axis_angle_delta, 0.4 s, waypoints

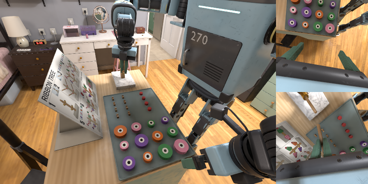R 406 -200 186, 5 -3 -100, -82 56 -6, 9. L 395 316 191, -9 -36 -93, -97 26 0, 110. Base. Camera 637 368 530, -39 -68 -62, -88 47 4

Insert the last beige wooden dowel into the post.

right position: -3.3 -5.4 3.6; rotation: 0.06 -0.37 0.93 19.5; gripper: 0.0
left position: 0.0 0.0 0.0
base: 0.0 0.0 0.0
